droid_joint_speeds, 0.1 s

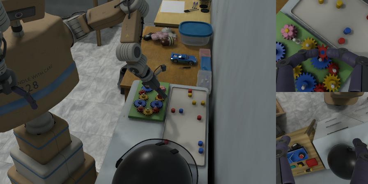R joints 167 11 -146 85 -85 72 37, 344 -278 357, 0 0 -100, 0 100 0, 126, tips 0 -74 146, 0 74 147. L joints 123 20 -134 111 -77 -2 -35, 431 359 70, 25 47 -85, 89 -46 0, 12, tips 0 16 129, 0 -13 131. Torso joints 433. Base. Camera 921 -544 856, -45 66 -60, 83 56 0

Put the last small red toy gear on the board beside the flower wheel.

[0.01, -0.04, -0.05, -0.03, -0.01, 0.04, -0.05, 0.00, 0.000, 0.000, 0.000, 0.000, 0.000, 0.000, 0.12, 0.10, -0.45, -0.09, 0.13, 0.45, 0.62, 1.00, 0.000, 0.012, 0.003, 0.000, -0.014, 0.005, -0.007, 0.000, 0.000, 0.00]
